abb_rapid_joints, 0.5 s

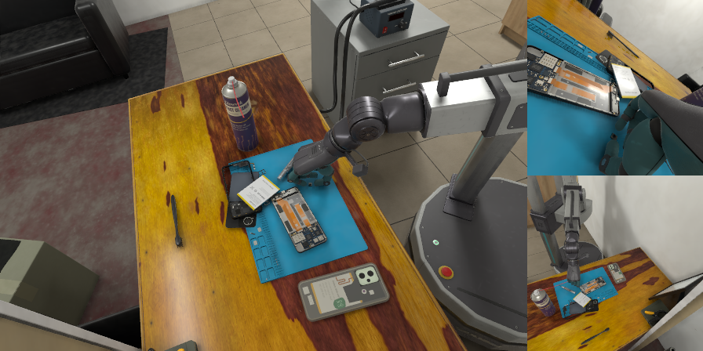R joints 64 83 83 0 -46 0, 350 -599 0, -1 0 -100, 43 -90 0, 4, tips 18 32 104, 18 64 105, 6 37 87, -9 31 78, -19 32 71. Torso joints 530. Camera 762 -408 665, -47 -38 -80, -47 87 -13
MoveAbsJ [64.5,82.9,83.4,-0.3,-46.2,-0.3], vmax, fine, tool0;
g_MoveTo 3.8;
Set_thumb [17.7,31.6,103.9];
Set_index [18.0,64.1,105.0];
Set_middle [6.4,36.6,86.9];
Set_ring [-8.6,31.3,78.3];
Set_little [-18.5,32.4,70.6];
Set_torso [530.3];

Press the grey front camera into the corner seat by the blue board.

MoveAbsJ [64.5,82.7,84.2,-0.3,-46.0,-0.2], vmax, fine, tool0;
g_MoveTo 0.6;
Set_thumb [17.7,36.6,103.8];
Set_index [19.1,59.7,103.5];
Set_middle [5.5,36.2,86.6];
Set_ring [-8.7,31.6,77.4];
Set_little [-17.3,32.3,70.8];
